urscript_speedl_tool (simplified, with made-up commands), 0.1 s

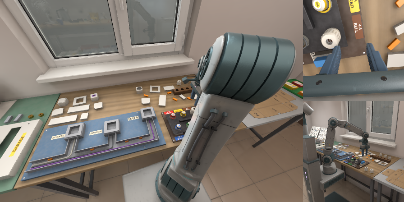R 252 455 468, 0 100 0, -15 0 99, 45. Base. Camera 550, 0 70 71, 100 0 0

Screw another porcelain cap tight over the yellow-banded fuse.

speedl(in_tool([-0.049, 0.072, 0.001, -0.04, -0.06, -2.17]), a=5)
rq_move(150)
set_base([0.000, 0.000, 0.00])
